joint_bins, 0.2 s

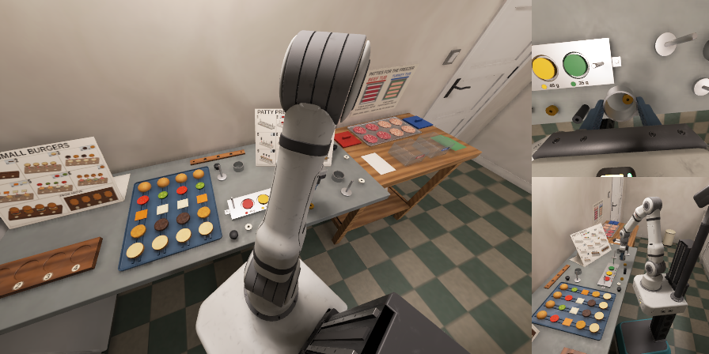R joints 67 15 130 -1 35 -43, 208 -357 102, 0 -1 -100, -40 -92 1, 57. Torso joints 539. Base. Head -43 47. Camera -18 96 690, 50 -47 -73, -68 -73 0

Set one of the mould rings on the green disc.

99 123 137 128 124 158 111 128 128 128 128 128 128
